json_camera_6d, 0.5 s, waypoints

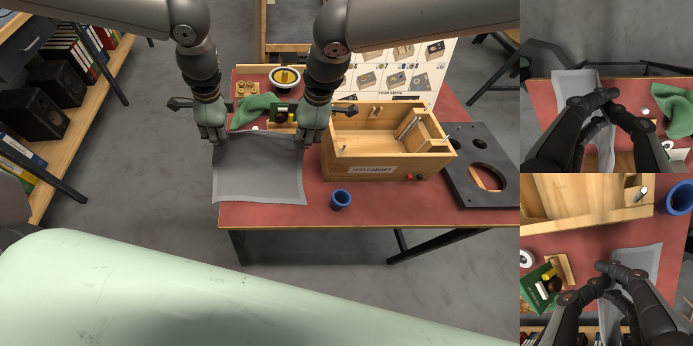R 121 -94 609, 0 46 89, -5 89 -46, 0, tips 0 -2 142, 23 -7 142, 0 14 150, -23 -6 142. L -114 -101 618, 0 47 88, 7 -88 47, 0, tips 0 3 144, 23 9 142, 0 -13 149, -23 6 143. Base. Camera 1403, 0 -53 -85
{"right": {"position": [0.121, -0.094, 0.609], "rotation": [0.999, 0.046, -0.022, -0.051, 0.886, -0.461], "gripper": 0.000, "thumb": [0.000, -0.002, 0.142], "index": [0.023, -0.007, 0.142], "middle": [0.000, 0.014, 0.150], "ring": [-0.023, -0.006, 0.142]}, "left": {"position": [-0.114, -0.101, 0.618], "rotation": [-0.998, -0.061, 0.026, 0.066, -0.882, 0.467], "gripper": 0.000, "thumb": [0.000, 0.003, 0.144], "index": [0.023, 0.009, 0.142], "middle": [0.000, -0.013, 0.149], "ring": [-0.023, 0.006, 0.143]}, "base": [0.000, 0.000, 0.000]}

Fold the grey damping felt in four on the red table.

{"right": {"position": [0.122, -0.066, 0.623], "rotation": [0.999, 0.045, -0.027, -0.051, 0.963, -0.263], "gripper": 0.000, "thumb": [0.000, 0.013, 0.133], "index": [0.023, -0.006, 0.142], "middle": [0.000, -0.006, 0.141], "ring": [-0.023, -0.007, 0.142]}, "left": {"position": [-0.115, -0.073, 0.631], "rotation": [-0.998, -0.057, 0.027, 0.062, -0.961, 0.269], "gripper": 0.000, "thumb": [0.000, -0.014, 0.134], "index": [0.023, 0.009, 0.141], "middle": [0.000, 0.007, 0.141], "ring": [-0.023, 0.008, 0.141]}, "base": [0.000, 0.000, -0.001]}
